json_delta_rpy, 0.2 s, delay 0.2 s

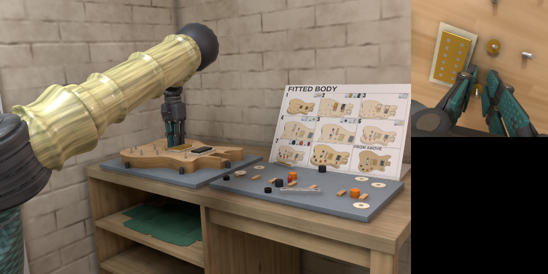R 901 25 959, 0 1 -100, 13 99 1, 19. Camera -277 -815 1257, 84 51 -20, 50 -86 -6

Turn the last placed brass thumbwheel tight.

{"arm": {"position": {"x": 4.8, "y": 4.8, "z": -0.2}, "rotation": {"roll": -0.2, "pitch": 0.2, "yaw": -23.0}, "grip": 0.14}}
